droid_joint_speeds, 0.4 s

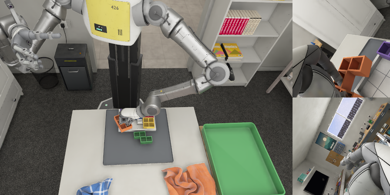R joints 43 28 -1 119 -114 55 -86, 557 -22 674, -2 99 14, 100 2 -4, 104, tips 9 -10 133, 25 112 135, 7 113 135, -11 113 131. L joints 36 67 -89 122 30 -11 -6, 423 169 82, 25 -16 -96, 1 99 -16, 2, tips 16 -38 134, 17 -62 135, 7 -49 67, -11 -47 60. Torso joints 900. Base. Camera 976 371 1087, -61 -10 -79, -25 97 6

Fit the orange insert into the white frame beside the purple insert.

[0.00, 0.00, 0.00, 0.00, 0.00, 0.00, 0.00, 0.00, 0.000, 0.000, 0.000, 0.000, 0.000, 0.000, 0.000, 0.000, 0.000, 0.000, 0.000, 0.000, 1.00, -0.16, -1.22, -0.09, 0.28, 0.60, -0.38, 1.00, 0.000, 0.000, 0.002, 0.000, 0.000, 0.000, 0.000, 0.000, 0.000, 0.000, 0.000, 0.000, 0.000, 0.000, 0.000, 0.000]
